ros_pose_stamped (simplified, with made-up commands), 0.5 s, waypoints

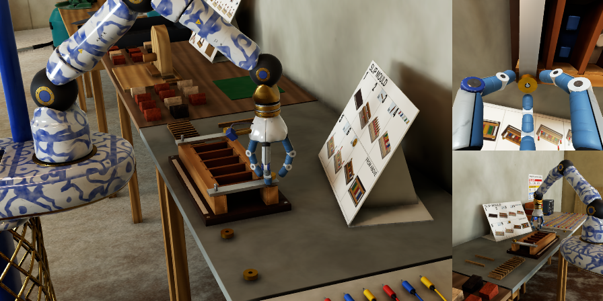R 542 -185 948, -1 0 -100, 33 95 0, 42, tips 0 -29 146, 25 14 146, -26 15 146. Base. Camera 257 -1726 1638, 11 92 -37, 99 -15 -7
pose: {position: {x: 0.5418, y: -0.1854, z: 0.9484}, orientation: {x: -0.165, y: -0.986, z: 0.001, w: 0.003}}
gripper: {position: 0.0422}
thumb: {thumb_x: 0.0000, thumb_y: -0.0291, thumb_z: 0.1463}
index: {index_x: 0.0248, index_y: 0.0143, index_z: 0.1462}
middle: {middle_x: -0.0256, middle_y: 0.0149, middle_z: 0.1464}
base: {forward: 0.0000, left: 0.0000, turn_left: 0.000}

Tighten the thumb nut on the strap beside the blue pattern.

pose: {position: {x: 0.5416, y: -0.1852, z: 0.9478}, orientation: {x: 0.378, y: -0.926, z: -0.003, w: 0.004}}
gripper: {position: 0.0429}
thumb: {thumb_x: 0.0000, thumb_y: -0.0291, thumb_z: 0.1465}
index: {index_x: 0.0251, index_y: 0.0145, index_z: 0.1463}
middle: {middle_x: -0.0253, middle_y: 0.0151, middle_z: 0.1464}
base: {forward: 0.0000, left: 0.0001, turn_left: 0.000}
